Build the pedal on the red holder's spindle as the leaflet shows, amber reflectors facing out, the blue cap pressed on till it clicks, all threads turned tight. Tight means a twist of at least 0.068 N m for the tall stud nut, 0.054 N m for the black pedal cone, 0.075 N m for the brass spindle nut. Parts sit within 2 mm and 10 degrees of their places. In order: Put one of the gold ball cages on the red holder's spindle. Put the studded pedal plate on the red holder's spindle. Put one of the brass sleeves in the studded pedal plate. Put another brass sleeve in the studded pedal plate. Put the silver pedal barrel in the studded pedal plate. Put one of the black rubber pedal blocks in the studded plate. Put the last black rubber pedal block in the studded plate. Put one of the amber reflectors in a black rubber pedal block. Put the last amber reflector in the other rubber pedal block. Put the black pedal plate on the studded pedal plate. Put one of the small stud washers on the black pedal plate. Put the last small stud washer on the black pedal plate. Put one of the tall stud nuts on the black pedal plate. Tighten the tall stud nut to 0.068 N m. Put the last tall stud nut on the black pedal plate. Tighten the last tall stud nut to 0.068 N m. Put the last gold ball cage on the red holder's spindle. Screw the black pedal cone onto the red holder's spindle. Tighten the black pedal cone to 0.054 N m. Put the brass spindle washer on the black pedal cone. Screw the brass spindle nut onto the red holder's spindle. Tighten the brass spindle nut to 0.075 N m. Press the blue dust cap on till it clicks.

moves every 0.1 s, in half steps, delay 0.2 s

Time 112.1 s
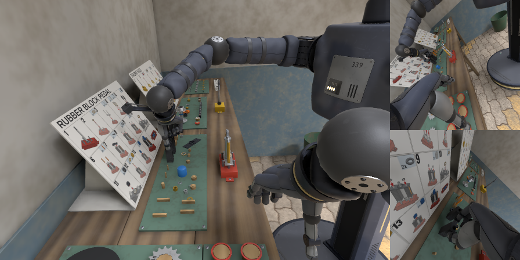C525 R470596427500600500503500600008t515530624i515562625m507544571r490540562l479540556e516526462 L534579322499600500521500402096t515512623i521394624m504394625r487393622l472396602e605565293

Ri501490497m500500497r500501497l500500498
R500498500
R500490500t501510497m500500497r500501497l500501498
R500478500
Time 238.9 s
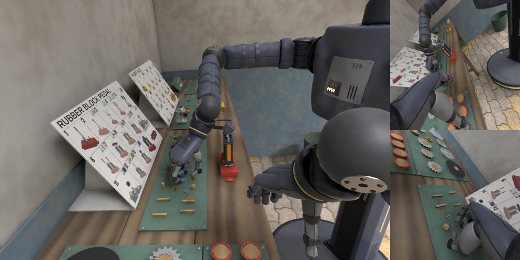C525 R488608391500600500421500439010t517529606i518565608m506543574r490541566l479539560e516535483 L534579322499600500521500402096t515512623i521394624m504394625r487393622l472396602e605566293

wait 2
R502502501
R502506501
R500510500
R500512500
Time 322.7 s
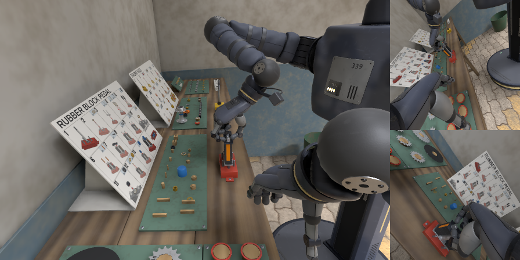C525 R519585406497599516402500479005t517532607i518562608m506543574r490541566l478539559e519510476 L534579322499600500521500402096t515512623i521394624m504394625r487393622l472396602e605566293

R499498502489482498500e504502538
R500498500490482496500
R500498500489482495500
R500500500489482495500
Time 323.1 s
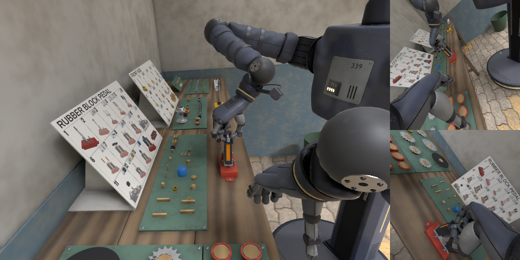C525 R519585407497600509406500467005t517532607i518562608m506543574r490541566l478539559e519511484 L534579323499600500521500402096t515512623i521394624m504394625r487393622l472396602e605566293

R499500502490484496500
R500500500495490497500
hold
hold
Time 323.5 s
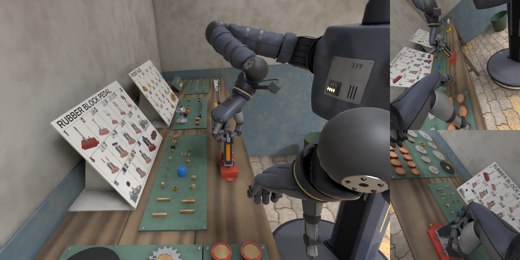C525 R519585406500600501411500454005t517532607i518562608m506543574r490541566l478539559e521514493 L534579323499600500521500402096t515512623i521394624m504394625r487393622l472396602e605566293

Rt500504500i500495500 L500500500
Rt500505500i501494500
hold
Rt500499500i500499499
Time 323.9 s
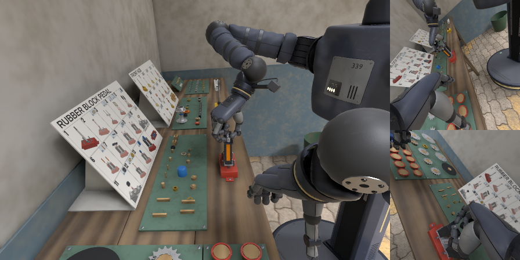C525 R519585406500600500411500453004t517533607i518561608m506543574r490541566l478539559e521514493 L534579322499600500521500402096t515512623i521394624m504394625r487393622l472396602e605566293

Rt501504497i501494496m500500499r500500499l500500499
Rt502511493i503488492m500500497r500500497l501500497
R499500502500504500500t502516490i503484490
R502498501500522500500i501485490m500500497r500500497
R502498501500540500500t502517490i497485490m500500497r500500497l501500498
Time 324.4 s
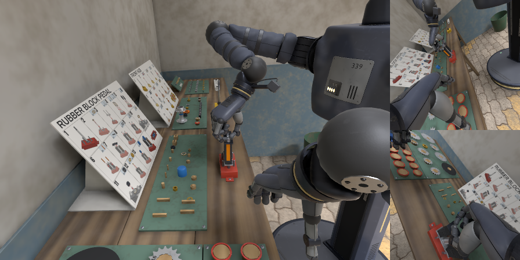C525 R519585406500600500411500454000t518536606i521557608m506543573r490541565l479539558e521514493 L534579322499600500521500402096t515512623i521394624m504394625r487393622l472396602e605566293

R502500501500548500500t503515491i500485490m500500497l501500498e491492450
R501500503500550500500t504516490i502484490m500500497r500500497l500500498
R502500504500552500500t505516490m500500497r500500497l500500498
R502500504502552501500i503483489m500500497l500500498
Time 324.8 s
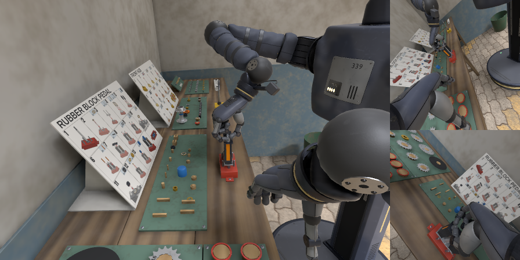C525 R519585406500600500402500481000t516536606i520557608m506543569r491540561l480539555e519513483 L534579322499600500521500402096t515512623i521394624m504394625r487393622l472396602e605565293

R502500504502550501500m500500497r499501497l500501498e498500447
R503500502500548500500
R503500502501530498500m500501498l500501499
Rt504513493i503487492
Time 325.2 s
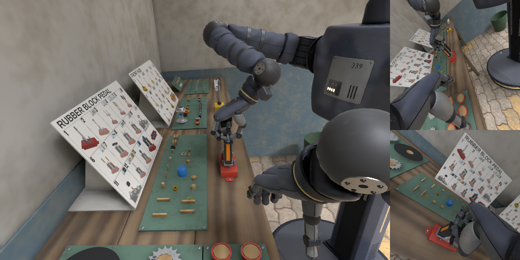C525 R519585406499600500402499520000t516536606i518557608m506543565r490541558l479540553e518514473 L534579322499600500521500402096t515512623i521394624m504394625r487393622l472396602e605566293

R502500504500498500500t501505498i501495498m500500501
R502500504500488500500t500499500i500501500r500500501l500499501
R501500503501452498500t500498500i500502500e503492544
R499502502498416499500t500496501i500504499
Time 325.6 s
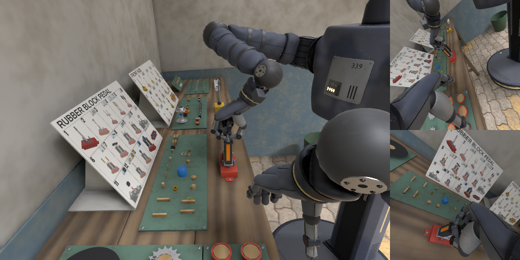C525 R519585406500600500404500527000t516536606i518557609m506544564r490541557l479540552e518514472 L534579322499600500521500402096t515512623i521394624m504394625r487393622l472396602e605566293

R497500501498400499500t500495501e513500605
R497498501500402500500t500496500i500503500
R498496499499436502500t500499499i499502500m500500503r500500502l501500502
R501498498t501501499m500500506l501499502
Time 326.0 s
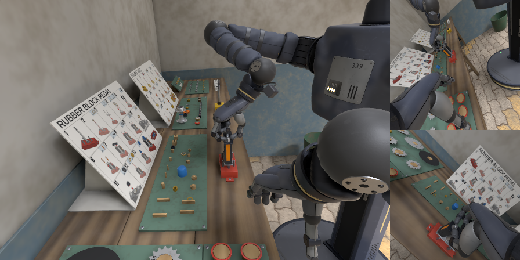C525 R519585406501600501403501477005t516532607i518560608m506544565r490541558l478539553e519513486 L534579323499600500521500402096t515512623i521394624m504394625r487393622l472396602e605566293

Rm500500506l501500505
Rm500500505r500500502
R500500500498496499500t501500500m500500502
R500500500498476499500m500500502r500500502l500500502
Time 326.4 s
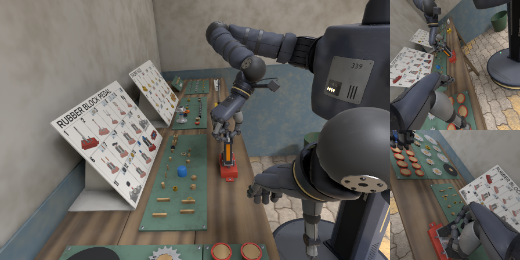C525 R519585406500600501413500451006t517532606i518562608m506543571r490541560l479539556e521514494 L534579322499600500521500402096t515512623i521394624m504394625r487393622l472396602e605566293

R500500500500456500500m500500502r500500502e512500538
R499500502500446500500r500500502
R498498499500448500500r500500502l500500501
R498498499497468501500r500500502
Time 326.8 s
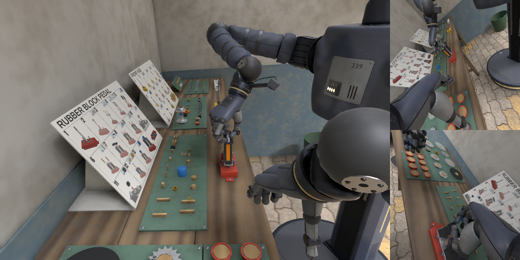C525 R519585406500600500423500436006t517532606i518563608m506543573r490541563l479539559e522515499 L534579322499600500521500402096t515512623i521394624m504394625r487393622l472396602e605566293

hold
R500500500500498500500r500499501
Rt500504500i501495499r500499501
Ri501495500
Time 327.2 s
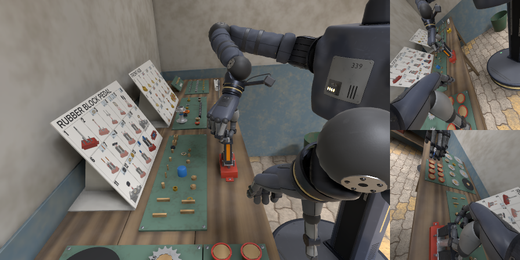C525 R519585406500600500441500419006t517532606i518563608m506543574r490541565l478539560e524515504 L534579323499600500521500402096t515512623i521394624m504394625r487393622l472396602e605566293

Rt500504500i501495500
Rt500498500i500495500
Ri500495500
Rt500501498i500497498
